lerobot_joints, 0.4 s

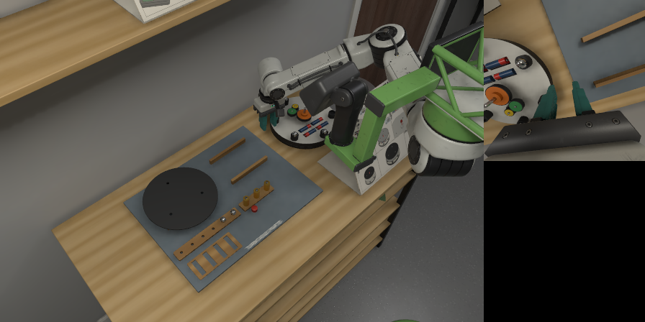R joints 32 93 -113 100 89 -67 69, 874 68 91, 0 0 -100, 3 100 0, 32. Torso joints 503. Base. Camera 53 664 1120, 55 -32 -77, -52 -85 -1
{"j1.pos": 32.3, "j2.pos": 92.7, "j3.pos": -113.1, "j4.pos": 99.7, "j5.pos": 88.6, "j6.pos": -66.9, "j7.pos": 68.6, "grip.pos": 34, "t1.pos": 502.6, "forward.pos": 0.0, "left.pos": 0.0, "turn_left.pos": 0.0}

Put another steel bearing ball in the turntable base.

{"j1.pos": 26.4, "j2.pos": 92.8, "j3.pos": -113.6, "j4.pos": 109.1, "j5.pos": 84.5, "j6.pos": -66.7, "j7.pos": 68.4, "grip.pos": 34, "t1.pos": 501.8, "forward.pos": -0.1, "left.pos": -0.3, "turn_left.pos": 0.0}
